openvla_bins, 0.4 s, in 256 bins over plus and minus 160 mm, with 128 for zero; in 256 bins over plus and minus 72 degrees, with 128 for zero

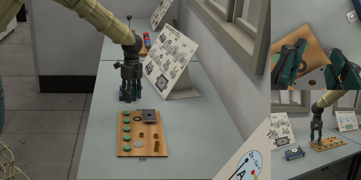R -17 23 1439, -1 90 44, 72 -30 63, 43. Camera 728, 2 -90 -43

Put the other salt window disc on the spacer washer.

137 162 60 128 131 129 98
